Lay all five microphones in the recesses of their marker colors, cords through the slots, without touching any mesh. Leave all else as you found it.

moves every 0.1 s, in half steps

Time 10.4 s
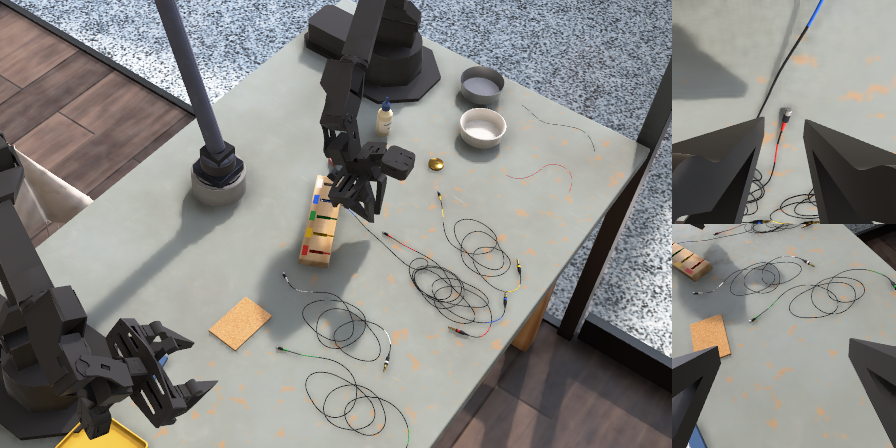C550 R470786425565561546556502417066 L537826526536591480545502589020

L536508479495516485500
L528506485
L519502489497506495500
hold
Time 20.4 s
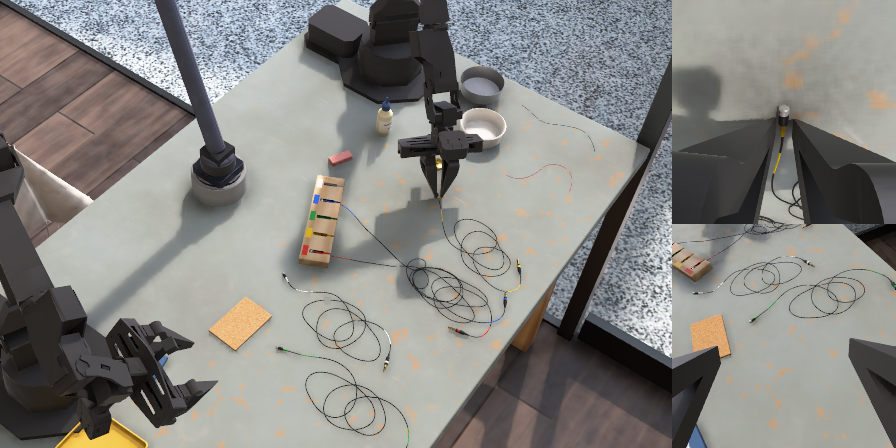C550 R470786425565561546556502417066 L567833546506589454598502518009

hold
hold
L510490489
L508486488496498500497
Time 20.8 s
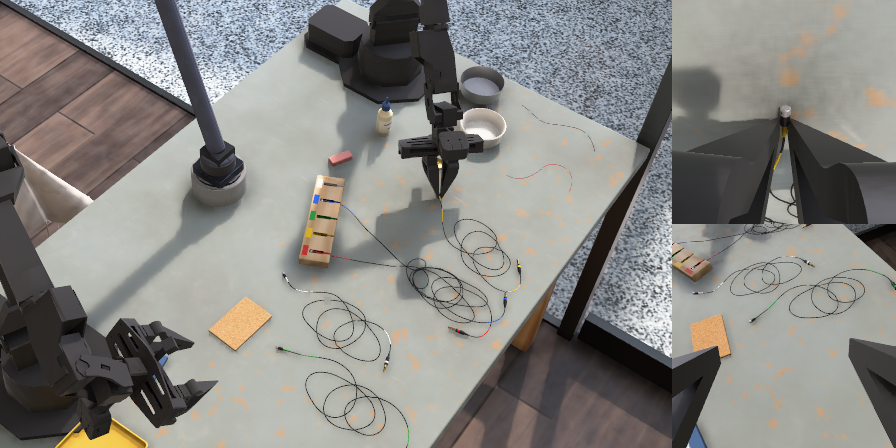C550 R470786425565561546556502417066 L567833546507589454598502518004

L499468483
L486450475494494501500
L474436468495486503506
L461432459496480506500
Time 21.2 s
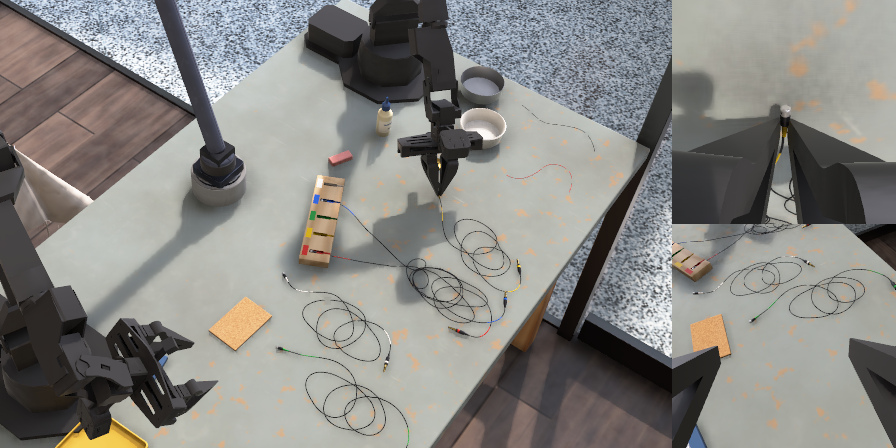C550 R470786425565561546556502417066 L566830545507589456597504524004

L450444455503470507500
L442458452509462509500
L430468444512454512500
L419476440514448516500
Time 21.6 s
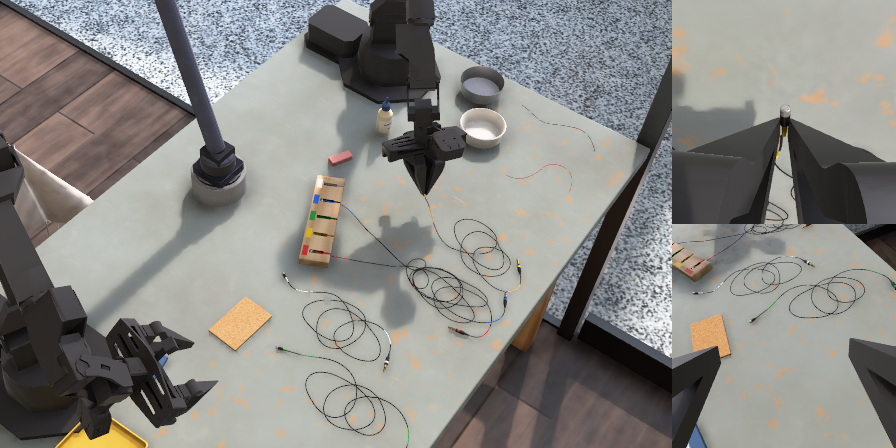C550 R470786425565561546556502417066 L558825540510592463589508545004

L411478436515444517500
L408480435516442519500
L403482435516440519500
L404484436516438519500
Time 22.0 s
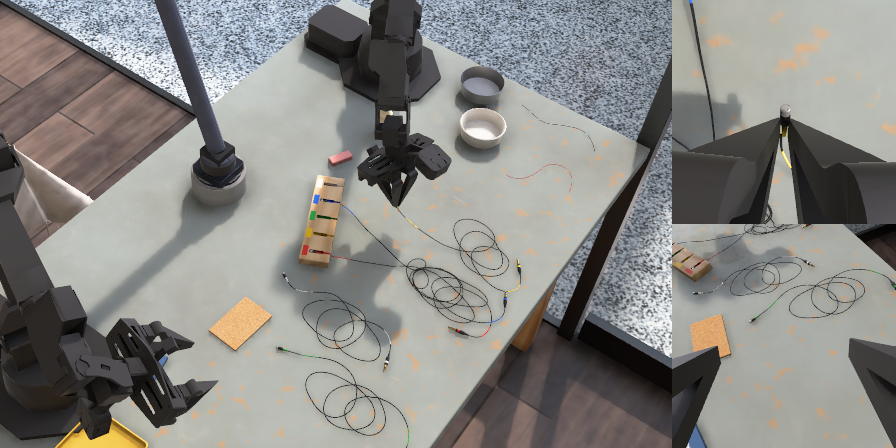C550 R470786425565561546556502417066 L544824531511597477567510573004

L401486438516438519500
L398486442514438520500
L399488448514440520500
L401490453514444520500
